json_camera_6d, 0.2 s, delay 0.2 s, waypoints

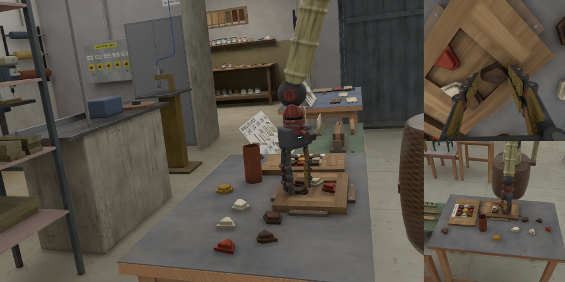R 263 130 1205, 11 97 23, -90 19 -39, 56. Base. Camera 469, -11 -97 -22
{"arm": {"position": [0.263, 0.130, 1.205], "rotation": [0.419, 0.160, -0.894, -0.901, 0.195, -0.388], "gripper": 0.056}, "base": [0.000, 0.000, 0.000]}

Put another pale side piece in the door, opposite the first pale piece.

{"arm": {"position": [0.241, 0.111, 1.189], "rotation": [0.419, 0.160, -0.894, -0.901, 0.193, -0.387], "gripper": 0.043}, "base": [0.000, 0.000, 0.000]}
